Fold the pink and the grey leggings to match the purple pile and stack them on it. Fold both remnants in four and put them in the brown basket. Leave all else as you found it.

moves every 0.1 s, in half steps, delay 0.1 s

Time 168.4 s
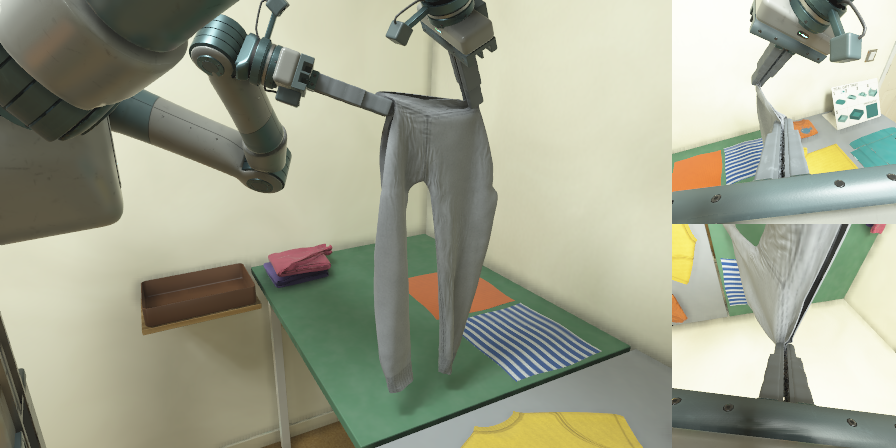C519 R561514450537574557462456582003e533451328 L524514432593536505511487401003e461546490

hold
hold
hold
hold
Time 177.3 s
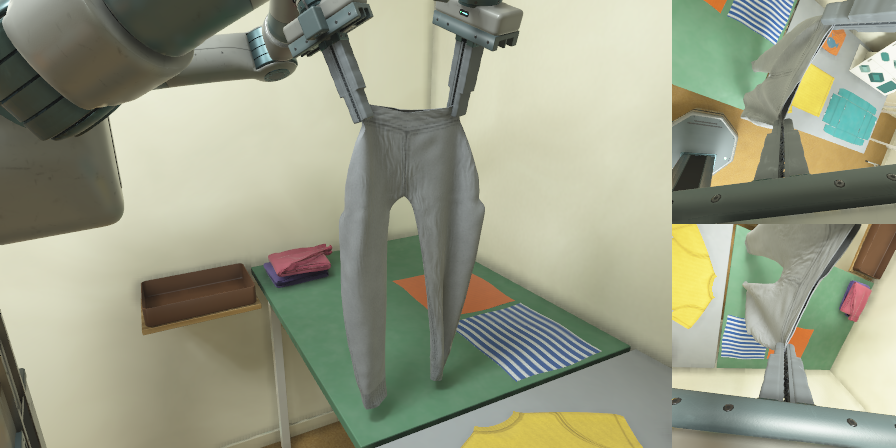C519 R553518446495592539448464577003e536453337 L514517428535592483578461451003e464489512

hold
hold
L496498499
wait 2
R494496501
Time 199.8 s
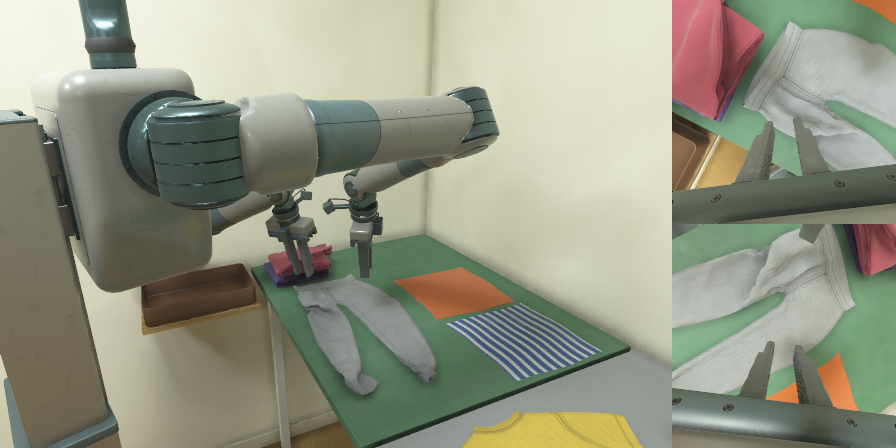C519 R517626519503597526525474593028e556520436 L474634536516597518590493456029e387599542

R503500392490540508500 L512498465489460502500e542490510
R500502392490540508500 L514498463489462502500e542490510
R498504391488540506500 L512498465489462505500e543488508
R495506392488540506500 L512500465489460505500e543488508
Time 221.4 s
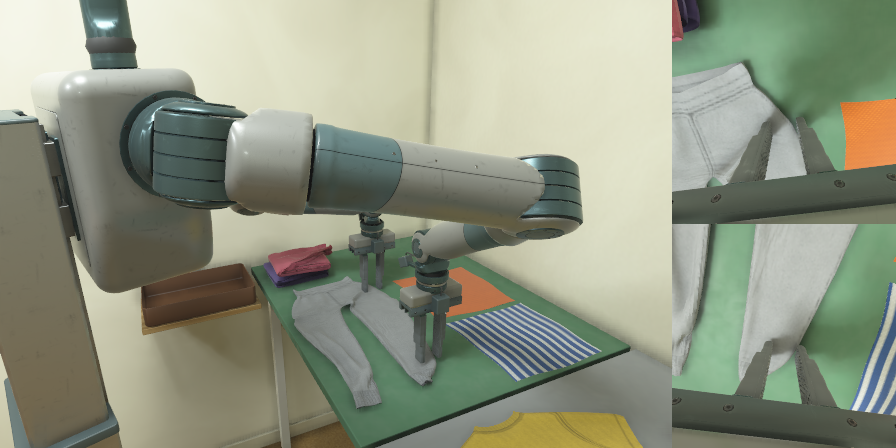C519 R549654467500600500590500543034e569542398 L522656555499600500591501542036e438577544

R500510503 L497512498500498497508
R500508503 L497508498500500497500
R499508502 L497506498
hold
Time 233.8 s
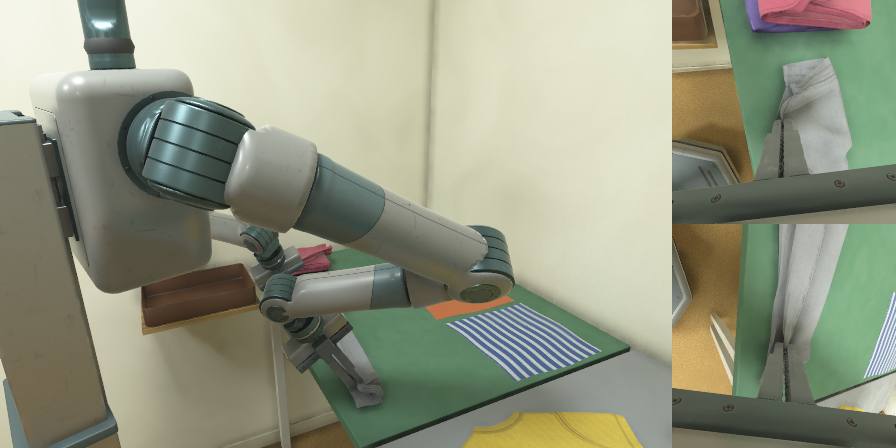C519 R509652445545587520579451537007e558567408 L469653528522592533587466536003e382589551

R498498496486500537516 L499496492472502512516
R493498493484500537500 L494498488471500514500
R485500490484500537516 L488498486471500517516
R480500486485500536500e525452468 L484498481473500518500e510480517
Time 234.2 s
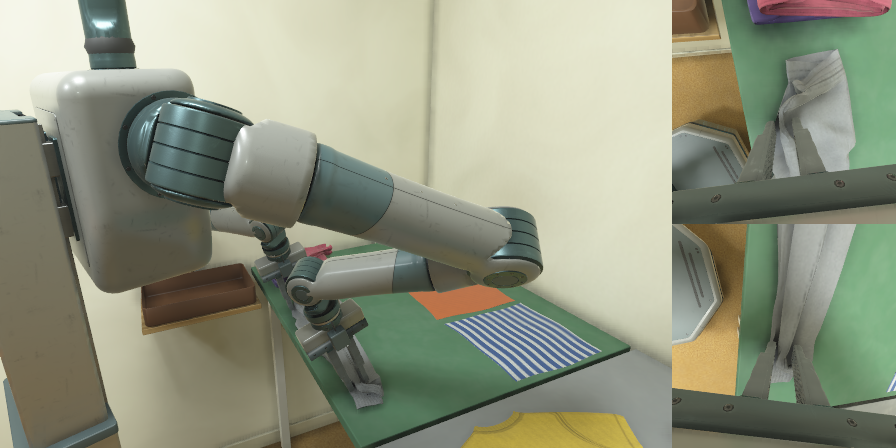C519 R509652444527596512587471541038e564558401 L469653526516597519589478541038e383586553

R477500484486500534505 L479500478475502519505e510484514
R477502481488500528500 L475500473479500517500
R478502480491500523504 L471500468484500516505
R478502475492500519500 L472500463488500514500
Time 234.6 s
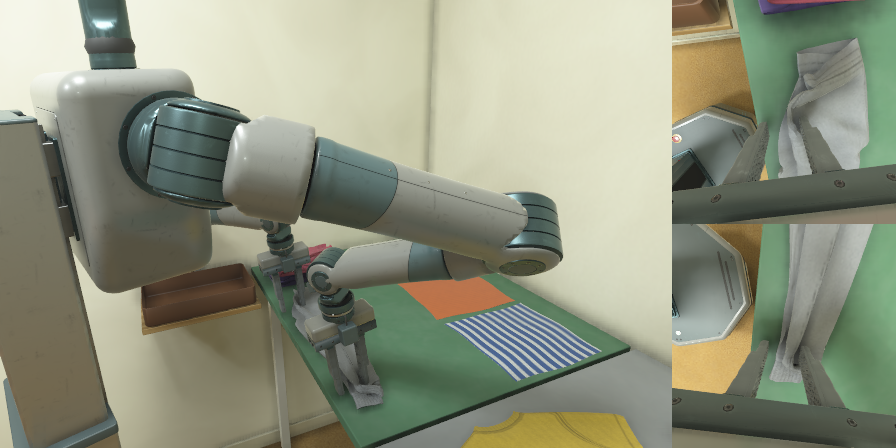C519 R506653442510599504590489542049e566553398 L465653523507600506590492542050e384584554

R480500473493500517500 L470500459492500511500
R479500471 L469500457494500508500
R479500471497500508500 L468500455
R479500468 L468500455
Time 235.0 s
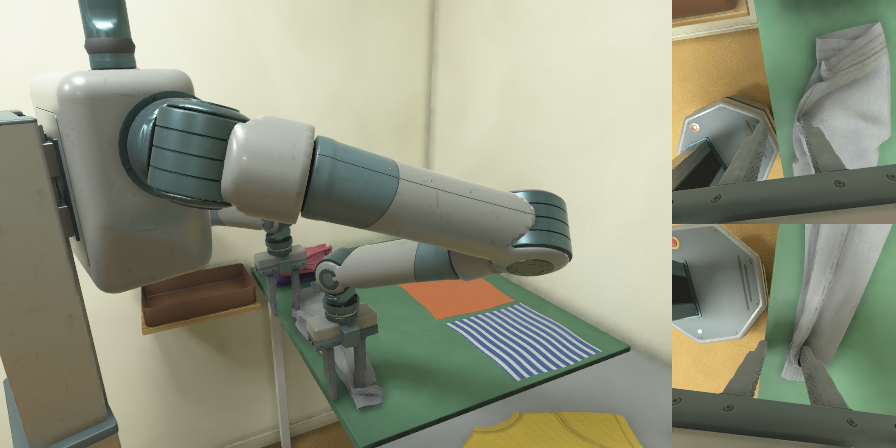C519 R503653438501600501590498543049e567553394 L461653517501600501590499543050e384586553

R482498470 L469500457
R486498475 L476500464
R490496483 L483496471
R495490489 L492490480
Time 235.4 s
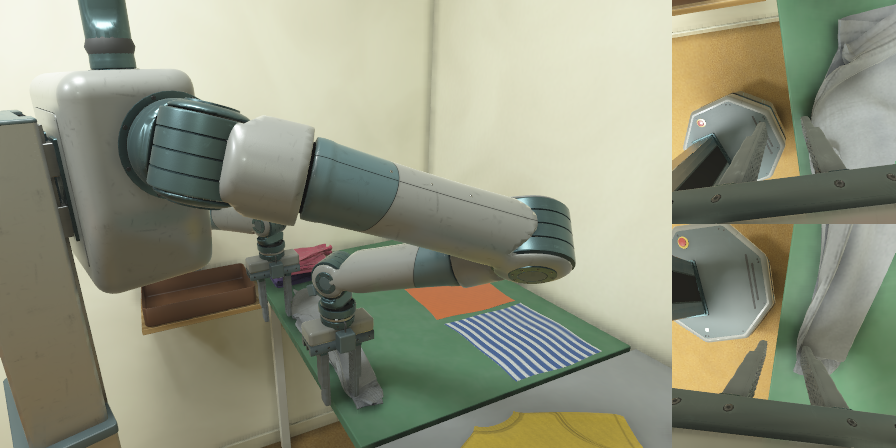C519 R500653434500600500590500543049e567554392 L457653511500600501590499543050e383588551

R496480495 L498480486
R500468497 L501468491e516488509
R500456500 L502456494
R501446498 L501444496
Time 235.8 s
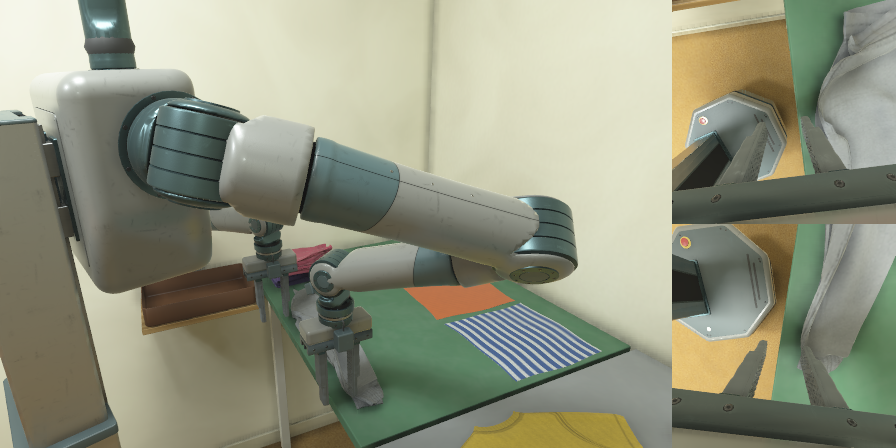C519 R500650433500600500590500543049e568552392 L456650509500600501590499543050e384587552

R501442498e513454506 L498440496
R501454498e510462507 L500452497
Re505476506
hold
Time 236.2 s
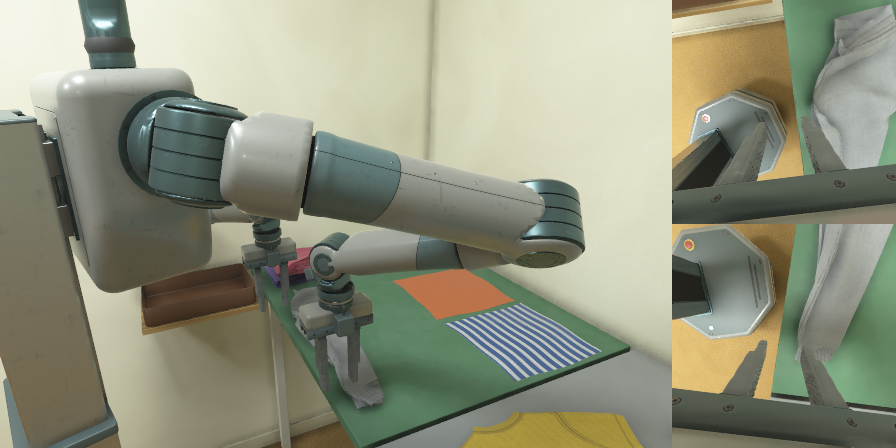C519 R501642433500600501590500543049e569546392 L457642508500600501590499543050e386585554

hold
R498498499
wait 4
R497498500
hold
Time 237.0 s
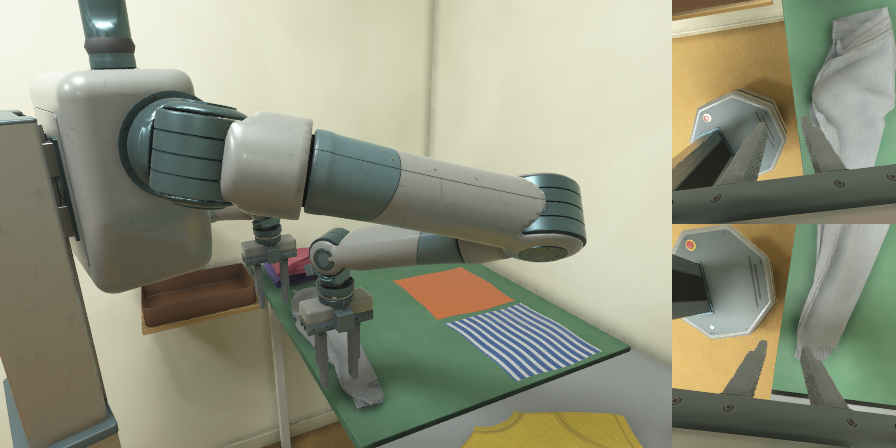C519 R500641433500600500590500543049e569546392 L457641508500600501590499543050e386585554

hold
hold
hold
R501498498500508500500 L504496498500508500503
R504496498500516500500 L511494498500516500508
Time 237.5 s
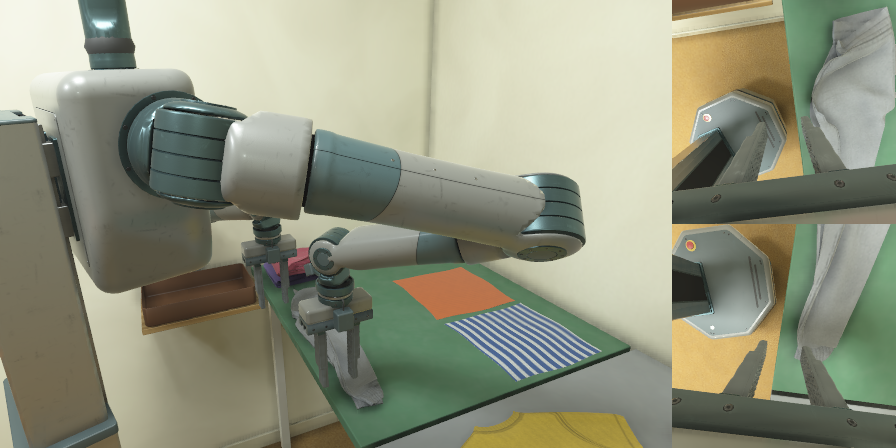C519 R500641433500600500591500543049e569546393 L457641508500600501590499543052e387585554

R510492497500528500500 L521490498500528500500
R514490498500538500500 L529490496500538500506
R517488497500544500500 L537488496500544500500
R517488497500548500500 L539490496500548500506
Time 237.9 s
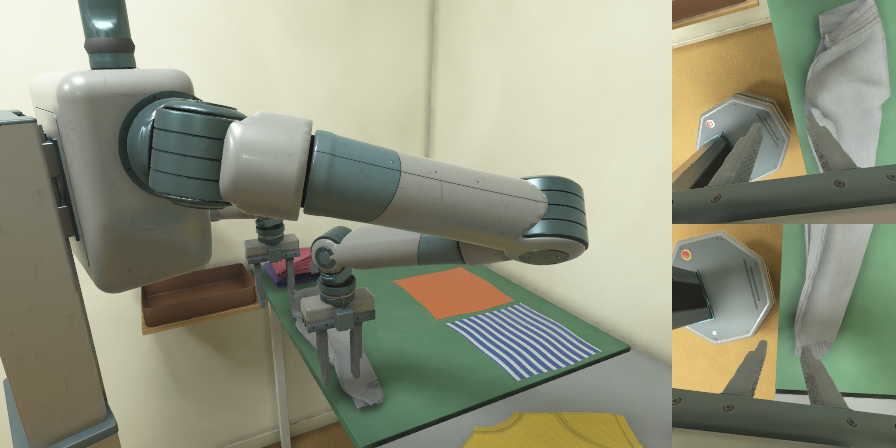C519 R502640433500600500596500528049e569547389 L460640508500600501596500529064e391584555

R517488497500548500500 L538490495499548502500
R517490497500548500500 L539492493500548500505
R516490499500548500500 L539494493500548500500
R514492498500548500500 L537496492500548500506
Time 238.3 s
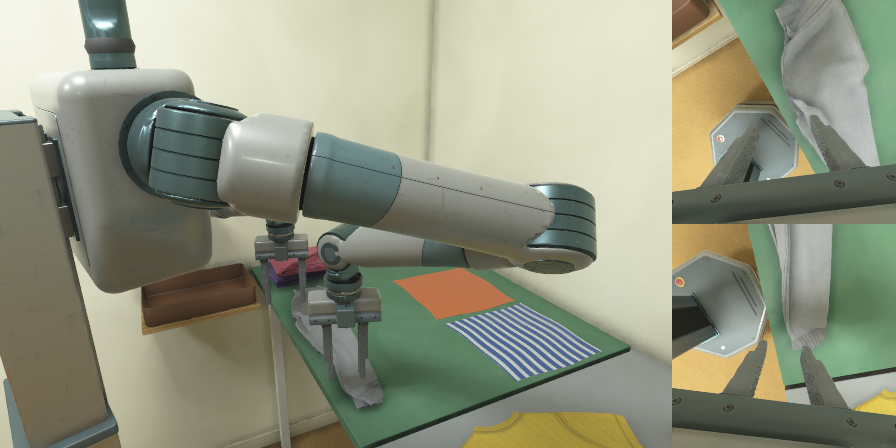C519 R505639433500600500600500503049e570548384 L466639508500600500600500503075e398582556

R513492499500548500500e502502477 L537496492498550499500e544480507
R514494498500548500500e501500478 L537498492498548499505
R516494499500548500500 L537498492500548500500
R517494500500548500500 L540500489500548500505
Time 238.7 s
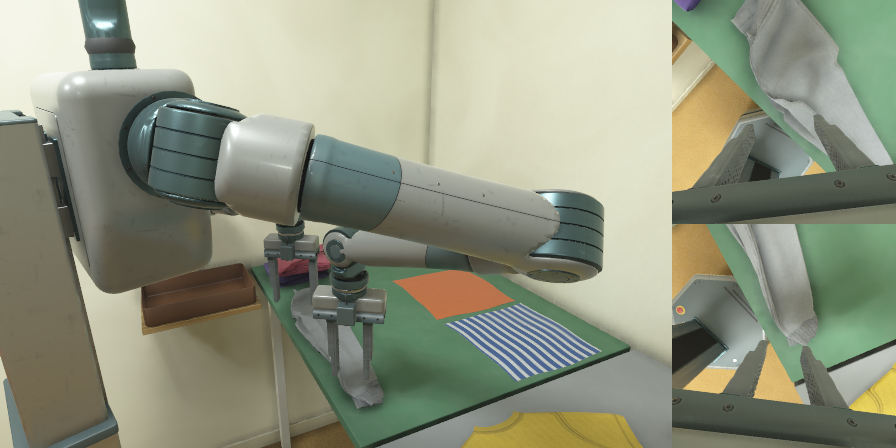C519 R507638433500600500597500477049e570548380 L472639507500600500597500476086e405579556

R517494500500548500500 L542502488500548500500
R517494500501550498497 L545504488500548500505
R516494499501550498500 L546506486500548500500
R516496499500548500500 L544510487500548500505
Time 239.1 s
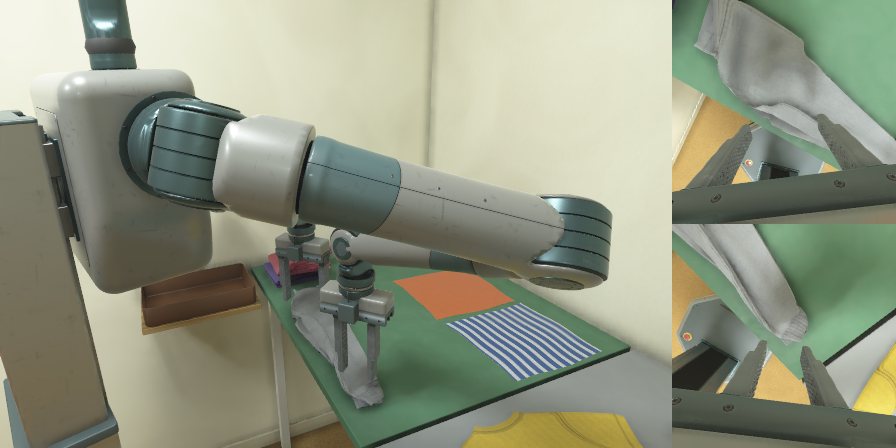C519 R510637433500600500588500452046e569549376 L479639505500600500588500452096e413578556

R516496501500548500500 L542510485500550500500
R514496500500548500500 L539514486500550500505
R512496501500548500500e498504486 L534516487498548499500
R510496500500548500500e496504488 L528518488500548497504
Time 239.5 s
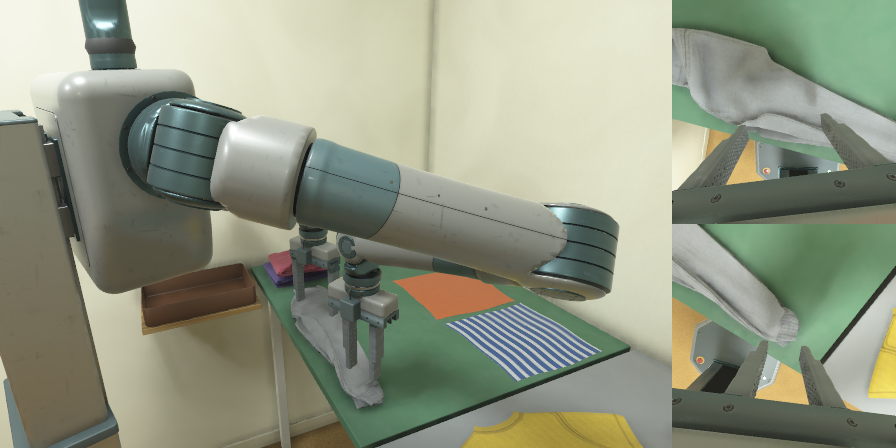C519 R513637433500600500572500431046e569551372 L486642503499600500572501430106e420577554

R507496500500546500497e497504490 L520522489500546497500
R503498500500544500500 L514528490501542498500
R500498500501536498500 L507544493500536500500
R498498499501530498500 L503556492500528500500
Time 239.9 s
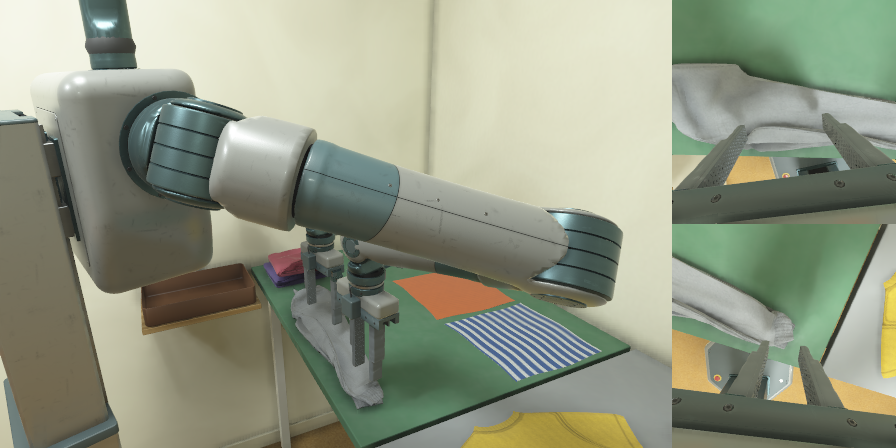C519 R514636433500600500553500415043e568552371 L490645501500600500553500415110e423576553

R498498499500520500500 L493550493500520500500
R498498499500512500500 L481532489e491508499
L461514482
L442504474
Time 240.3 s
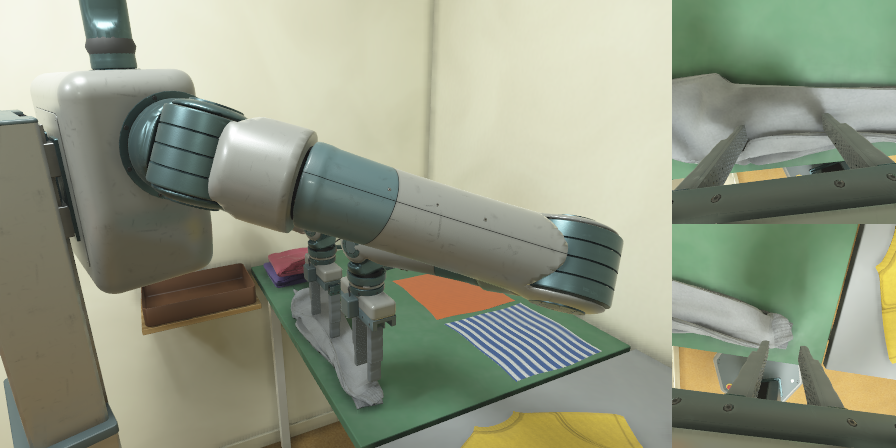C519 R514636433500600500543500410043e568552370 L489653500499600500543500410110e422578552

R497498500 L430500468500502500500
L424500466
L421500467
L422500465
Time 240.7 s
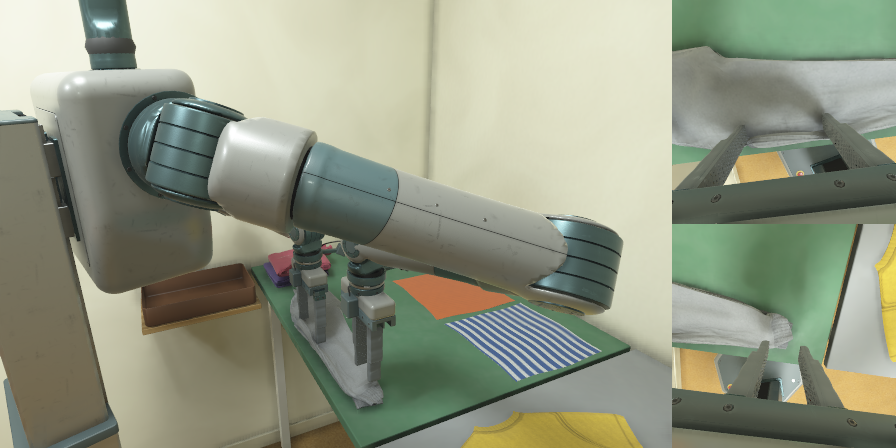C519 R514636433500600500543500409043e568553370 L479653495500600500542500409110e416581553

L433498470
L447496478
L466486489
L480472501
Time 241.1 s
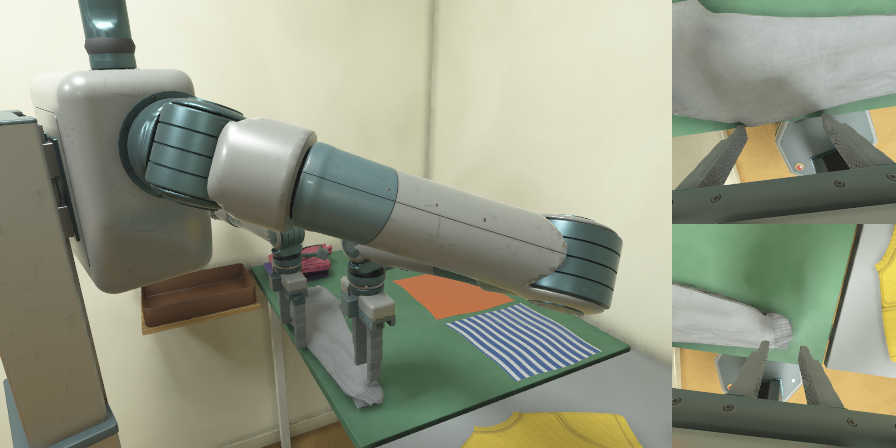C519 R514636433500600500543500410043e568553370 L469653491500600500542500409110e411583553

L487454508
L491442516e500466524
L494442515e503464524
L495450514
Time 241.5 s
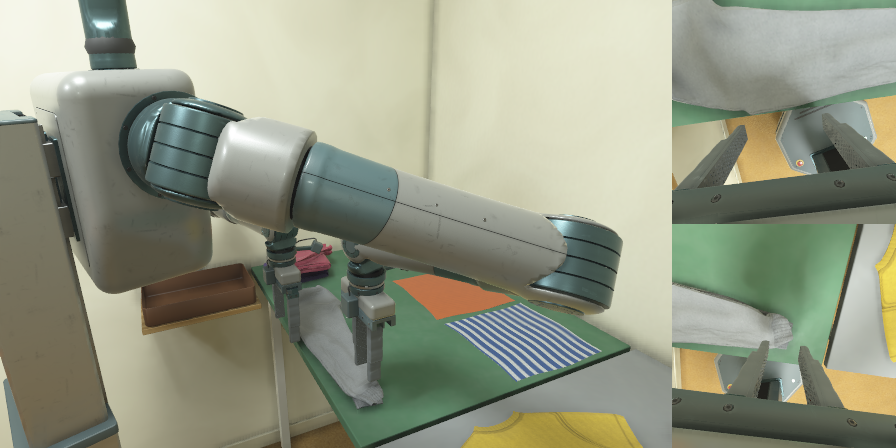C519 R514636433500600500543500410043e568552370 L467646492500600500542500409110e411579556

L496468509500500500500
L497482505
hold
hold
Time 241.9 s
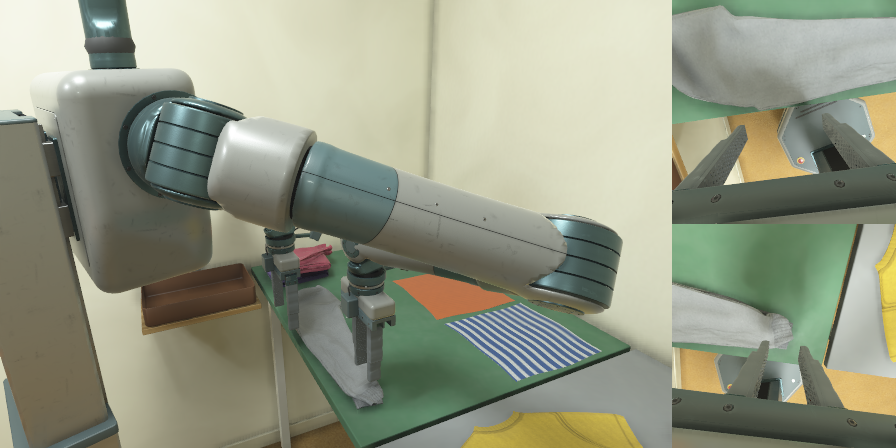C519 R514636433500600500543500410043e568552370 L466641494500600500542500409110e411576557

hold
hold
Le488522489
Le477544477
Le469562464
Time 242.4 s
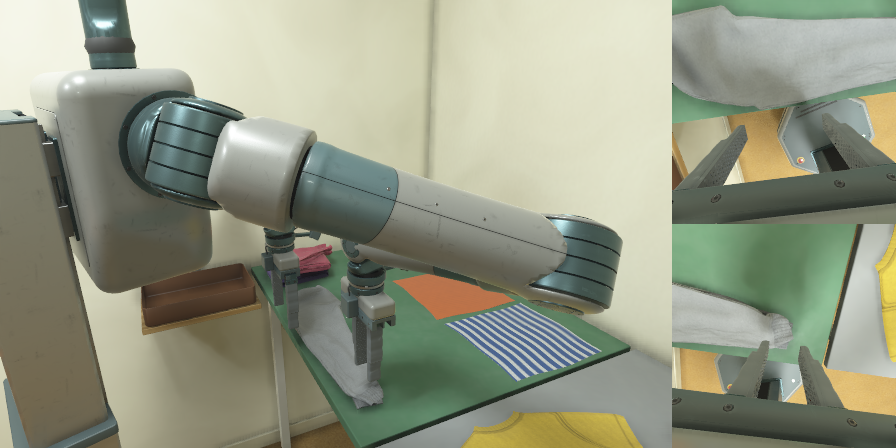C519 R514636433500600500543500410043e568552370 L467641494500600500542500409110e409579556

Le467568457
Le467570453
Le469570447
Le471570443
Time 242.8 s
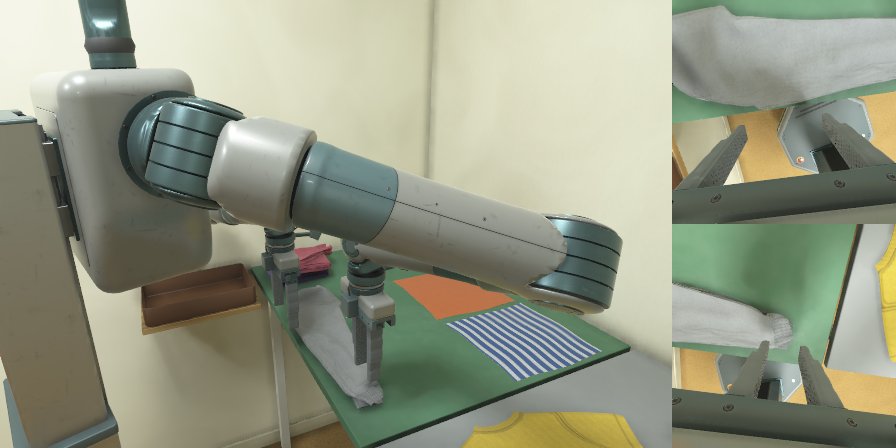C519 R514636433500600500543500410043e568552370 L466641494500600500542500409110e404589549

Le474568440
Le477562442
hold
hold
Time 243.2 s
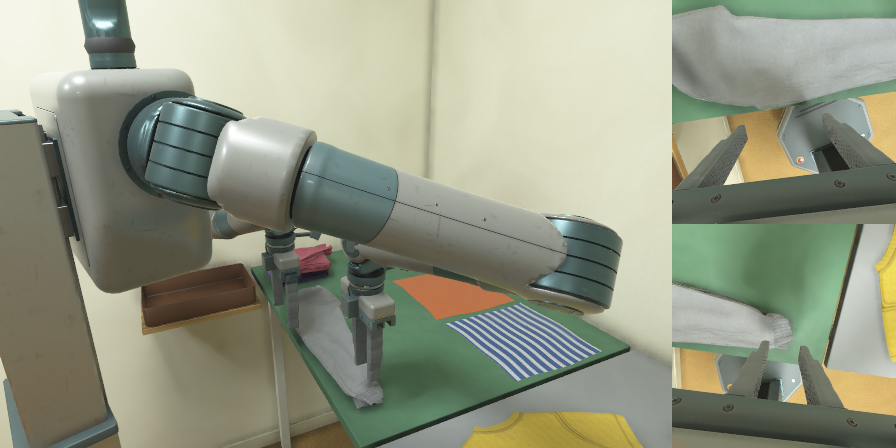C519 R514636433500600500543500410043e568552370 L466641494500600499542500409110e400599540

hold
hold
hold
L497498518503500500493e497484518
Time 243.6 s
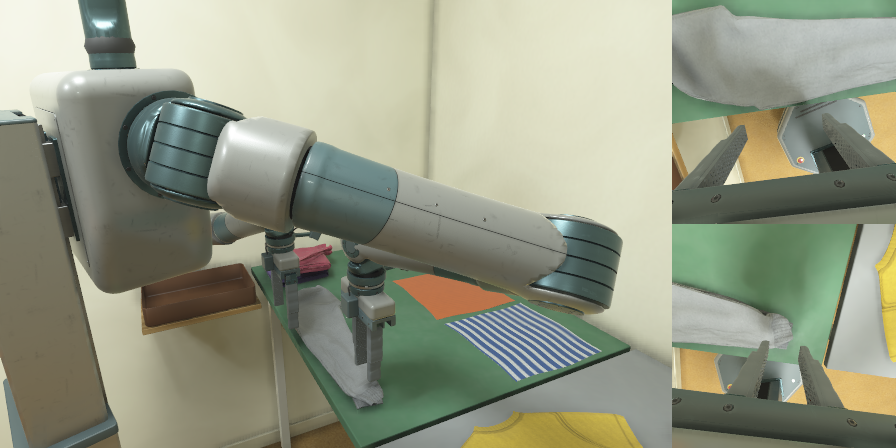C519 R514636433500600500543500410043e568552370 L466641494500600500542500409110e400600539

L497496539504500501479e496462541
L495494570507500500500e488432570
L493492593507500500486e482410585
L493492607509500501500e479396593
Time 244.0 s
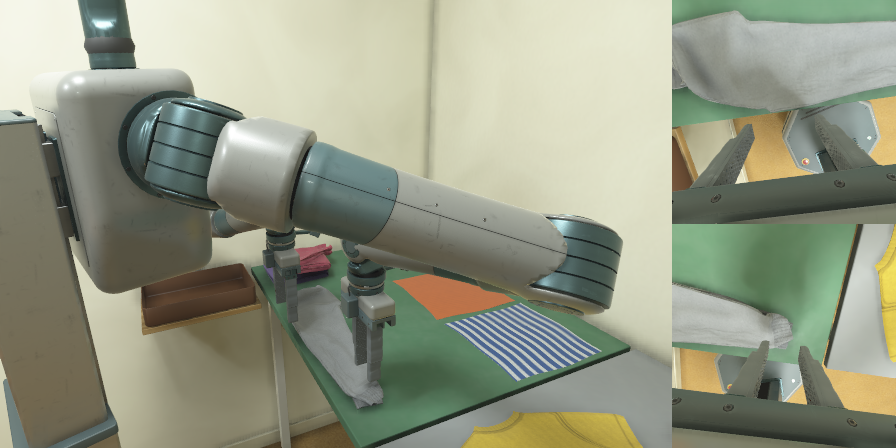C519 R514636433500600500543500410043e568552370 L466641502500600503542503409075e399592548

L493492615509498501486e474402579
L493490617510498502500e469420561
L492490616510500502488e463438545
L492492609510500502500e464450534
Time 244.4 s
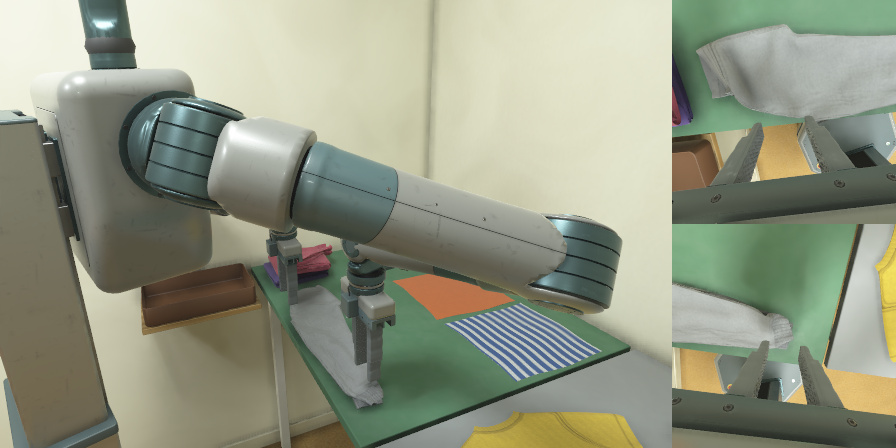C519 R514636433500600500543500410043e568552370 L465640520498600508542508410049e394579558

L493492600509500501495
L495494584509500501500
L496494565507500500500
L497496539
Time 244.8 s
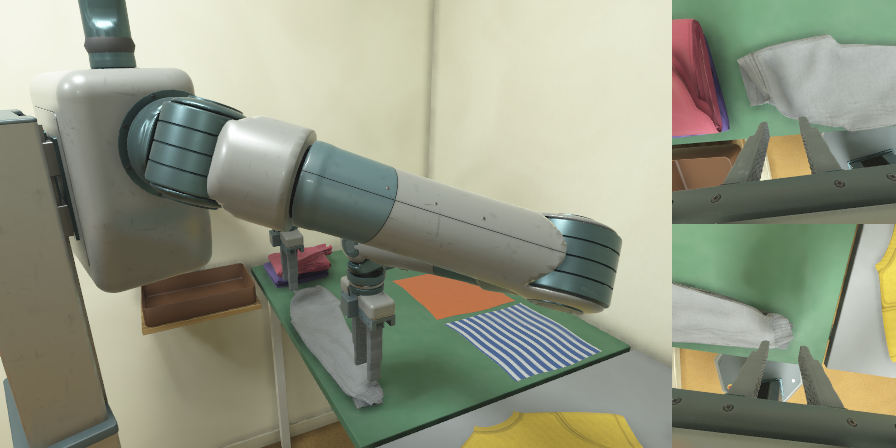C519 R514636433500600500543500410043e568552370 L464639534497599512542512410044e389573562

hold
hold
hold
hold
Le499512494
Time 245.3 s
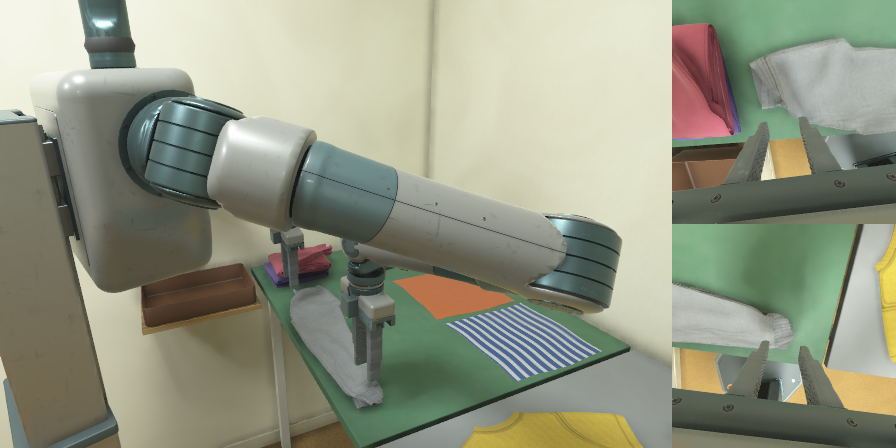C519 R514636433500600500543500410043e568552370 L464639537498599514542513410044e388572562

Le495534482
Le493554468
Le490566459
Le492570453
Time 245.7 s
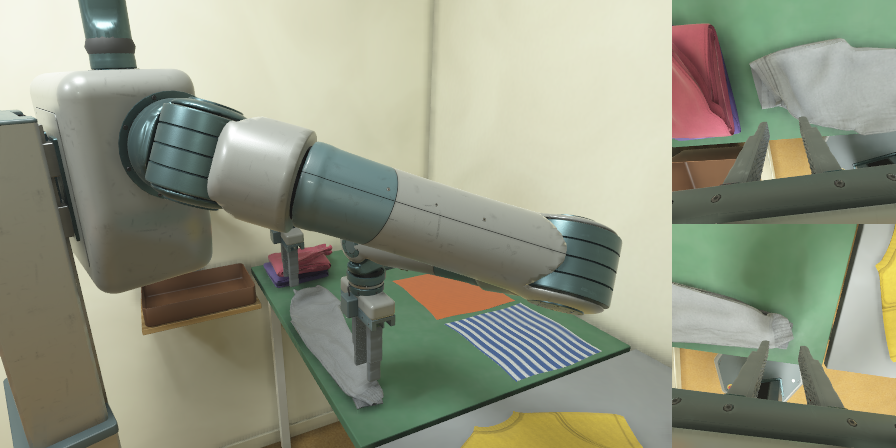C519 R514636433500600500543500410043e568553370 L464639537498599513542513410044e387578559

Le492572448
Le497572444
Le500572441
Le503566443
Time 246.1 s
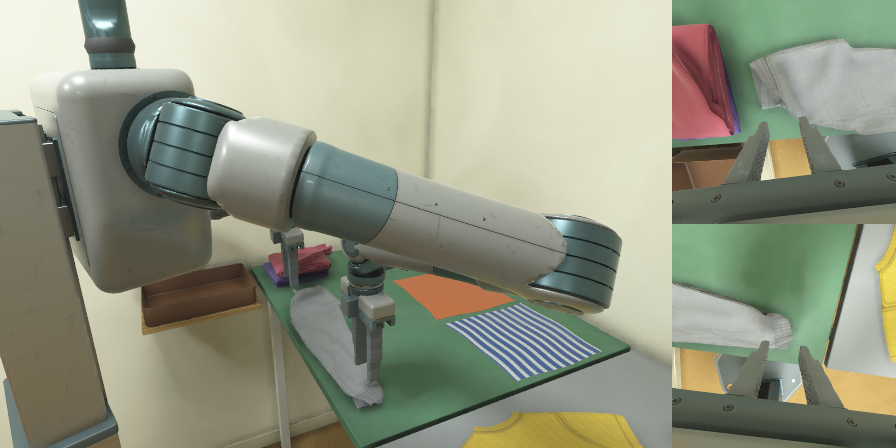C519 R514636433500600500543500410043e568552370 L464639537498599513542513410044e386589551

hold
hold
hold
hold
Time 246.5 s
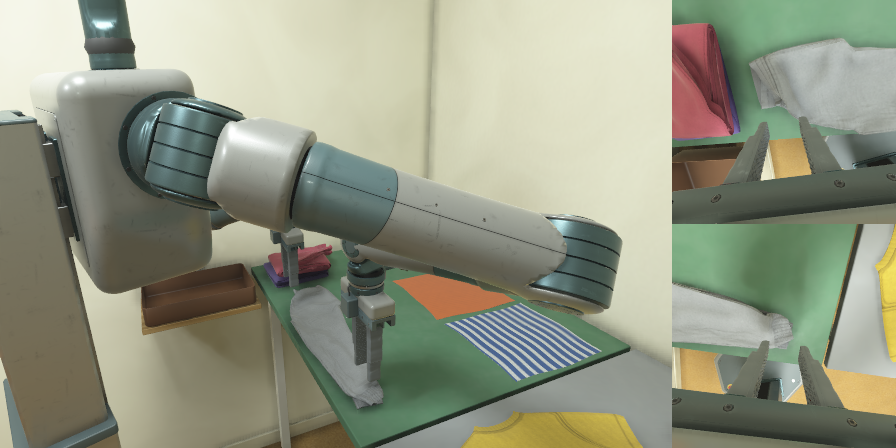C519 R514636433500600500543500410043e568553370 L464639537498599513542513410044e386595546

hold
L505502513502500501492e508488510
L513506526503500502484e516474523
L519510535505500503500e521462532
L521514537504500505492e525460534
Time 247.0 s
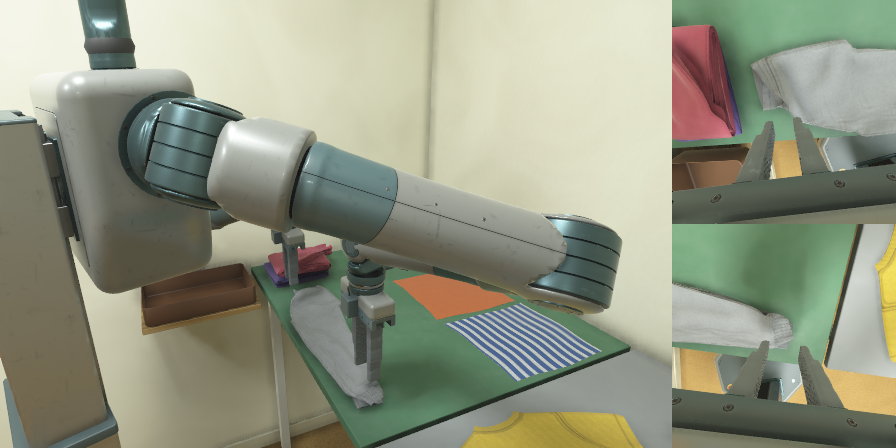C519 R514636433500600500543500410043e568552370 L465639539497599515542515411028e388592548

L519518533504500505500e525464530
L517520529504500505492e524472524
L513522524505498503500e523478516
L511522520505498503497e521484512
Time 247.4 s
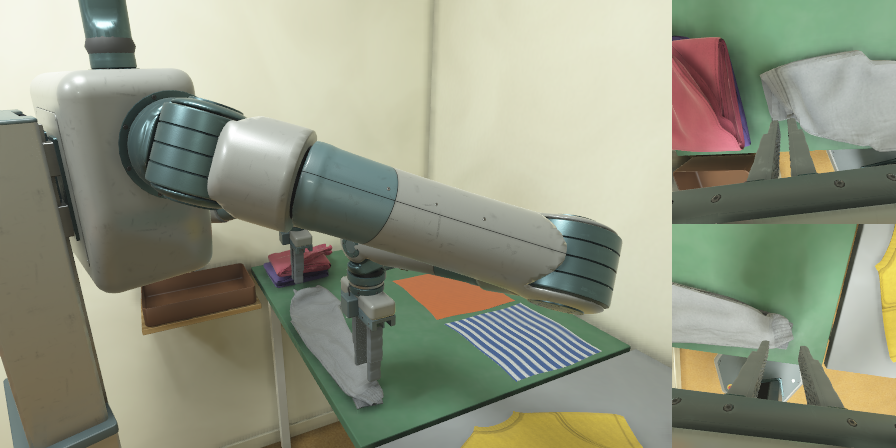C519 R514636433500600500543500410043e568553370 L469642545494598517542518411012e391587553

L508524513505500503500e518492505
L507528507
L506534502
L504540498502500501500
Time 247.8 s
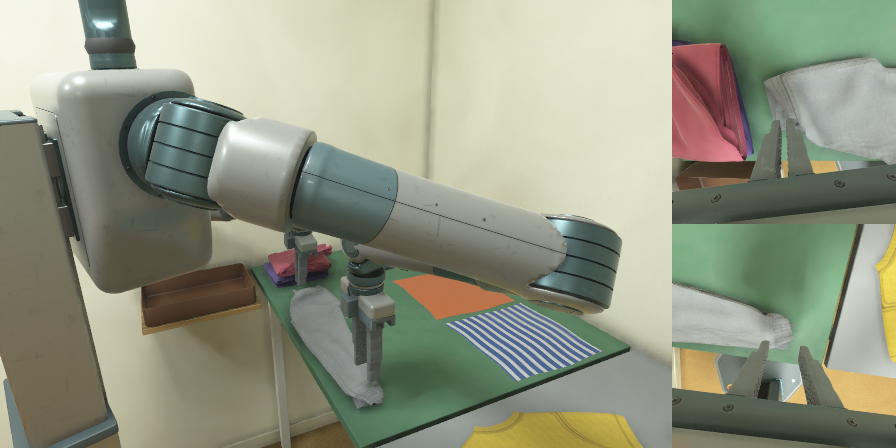C519 R514636433500600500543500410043e568553370 L470647547492598519541521411008e393586553

L503538495
L502534497
L494522505
L485512514
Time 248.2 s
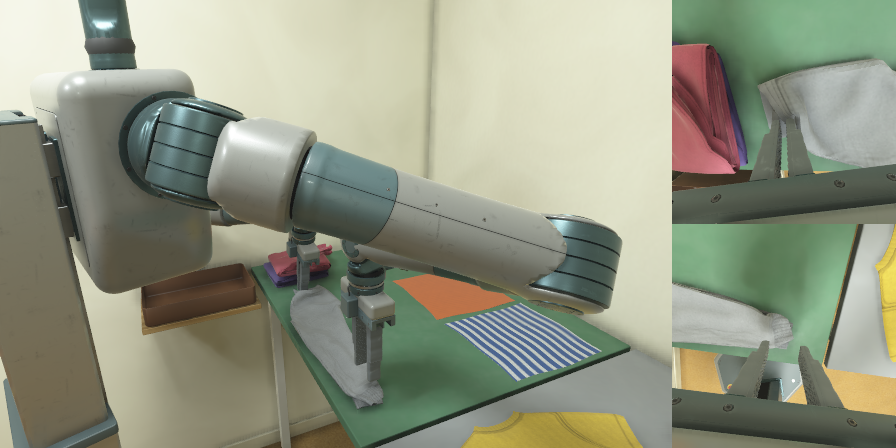C519 R514636433500600500543500410043e568553370 L471653546491598519541521411008e394588551

L477504526
L473500532
L477498530498500499500
L481496523497500498500
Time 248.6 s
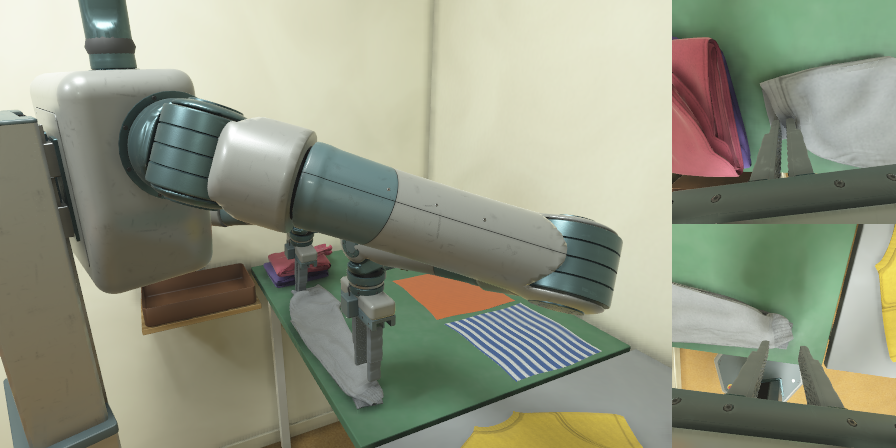C519 R514636433500600500543500410043e568553370 L468654550491598519541521411008e389587553

L489490512493500495500
L494480505491500496500
L499470502489500495500
L503462500489500495500
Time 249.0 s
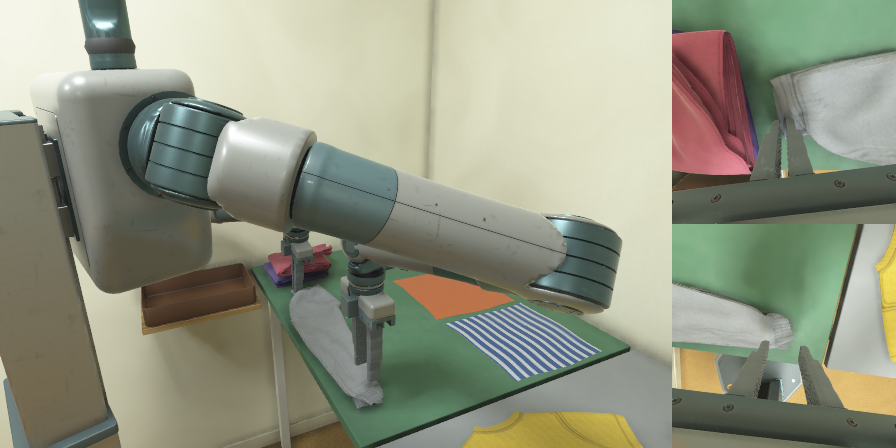C519 R514636433500600500543500410043e568553370 L466652553493599516542517411008e386585554

L507454497489500495500
L508448499489500495500
L507460497
hold
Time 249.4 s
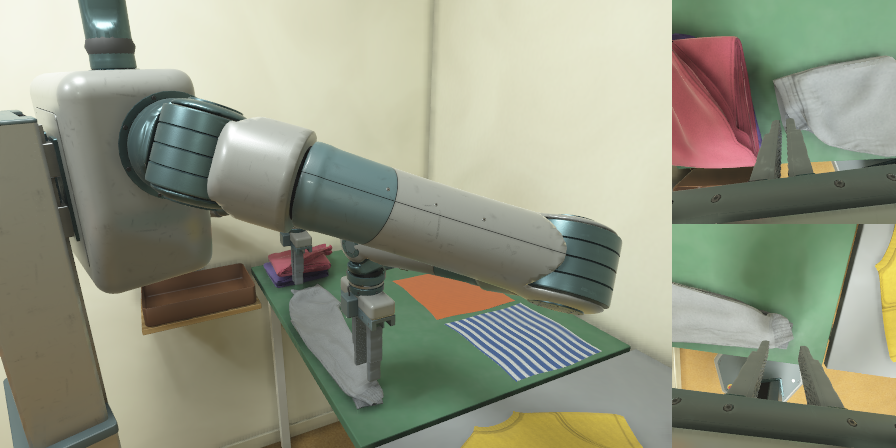C519 R514636433500600500543500410043e568553370 L467646553496599510542511410008e386582556

L500490497
hold
hold
hold
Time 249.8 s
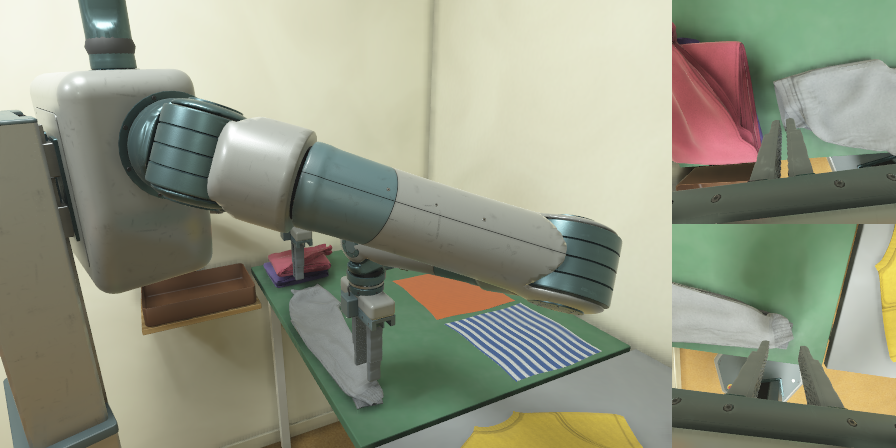C519 R514636433500600500543500410043e568553370 L467644552496600508542509410008e386582556

hold
R498500499 L498500499
Re498494503 Le501490498
Re498490503 Le501486498
R498500499e496486502 Le501480496
Re494484501 Le501478491
Re493482500 Le501474488
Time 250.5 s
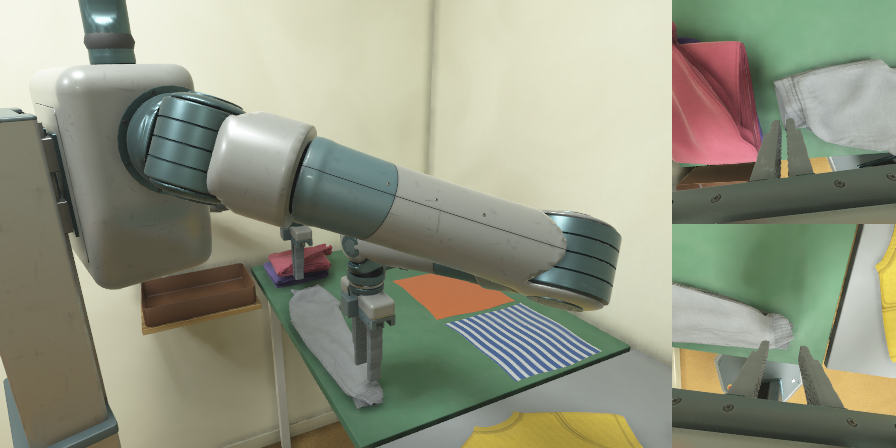C519 R514636434500600500543500410043e568551370 L467644553496600508542509410008e385579556

Re490478500 Le502470487
Re490476500 Le500466486
Re490474500 Le500464486
Re489474502 L498500499e501464484
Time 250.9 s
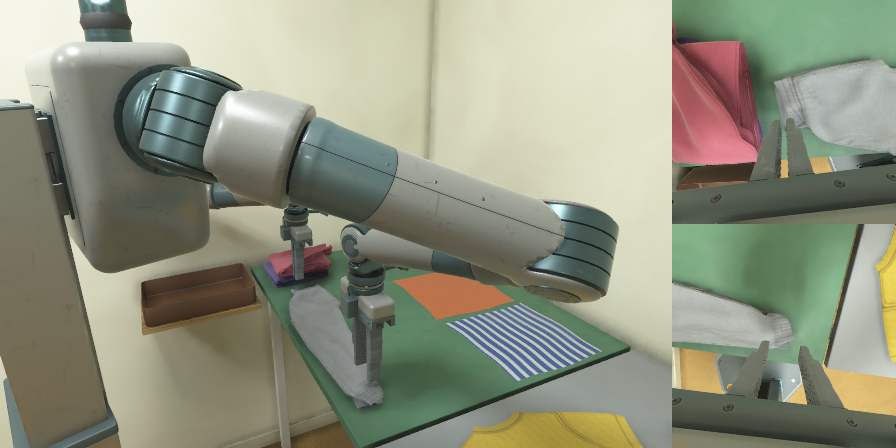C519 R514636433500600500543500410043e566547370 L468644553496600508542509410008e385574554

Re489472502 Le503464485
Re489472502 Le503464485
Re489472502 Le505462486
Re488472504 L498498499e506462485
